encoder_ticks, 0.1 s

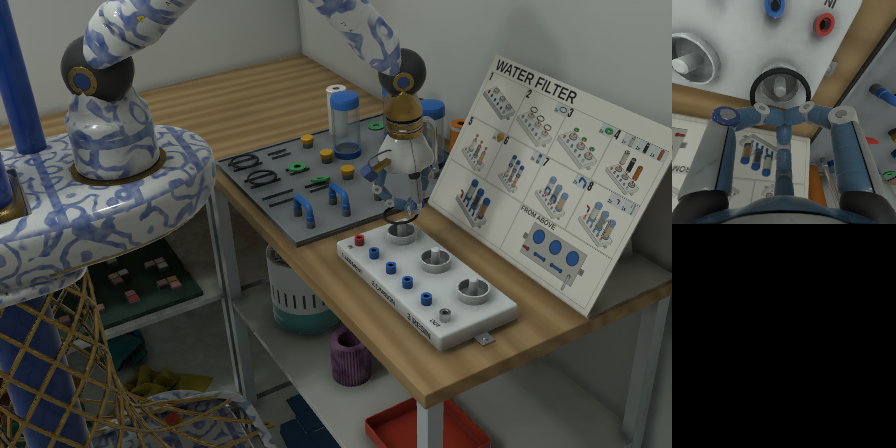R joints 40 44 10 100 -6 36 -106, 480 -248 76, 5 4 -100, 19 98 5, 2, tips 0 -7 133, 7 3 133, -10 6 133. Torso joints 584. Base. Camera -135 -1278 782, 36 77 -52, 89 -45 -6
2502,2548,2163,3180,1978,2456,837,2,0,-7,133,7,3,133,-10,6,133,584,0,0,2048

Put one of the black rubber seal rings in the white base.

2501,2553,2161,3179,1977,2446,835,0,0,-3,130,3,2,130,-4,2,129,584,0,0,2048
